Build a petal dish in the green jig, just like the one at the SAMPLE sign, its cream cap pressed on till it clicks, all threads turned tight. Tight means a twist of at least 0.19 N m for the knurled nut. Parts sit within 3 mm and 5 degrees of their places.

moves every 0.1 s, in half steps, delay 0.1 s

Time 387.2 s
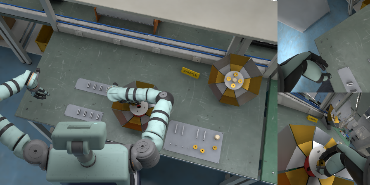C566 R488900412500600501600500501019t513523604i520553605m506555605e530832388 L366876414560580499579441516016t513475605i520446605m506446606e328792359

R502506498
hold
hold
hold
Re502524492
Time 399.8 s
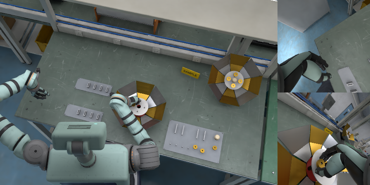C566 R489902412500600500587500549026t512518605i520557605m506557605e509886344 L366876414560580499579441516016t513475605i520446605m506446606e328792359

Ri500503500
hold
R502496498500490500500
R502496498500468500500e554492507
R502498500500440500500e598480513
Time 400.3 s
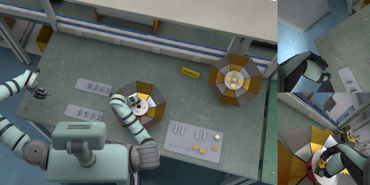C566 R488902412500600500584500555029t513518605i520560605m506560605e511886344 L366876414560580499579441516016t513475605i520446605m506446606e328792359

R502498500500414500500
R504496498500398502500
R504498498498392502500
R502498498498392502500t500501500
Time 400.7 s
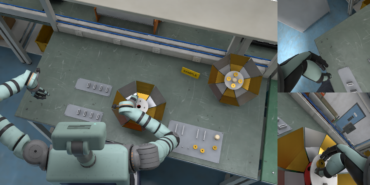C566 R488902412501600501531499595030t513518605i520560605m506560605e539875350 L367876414560580499579441516016t513475605i520446605m506446606e328792359

R502496496498392502500
R500494496498390502500
R500496498498390504500
R502496498498392504500
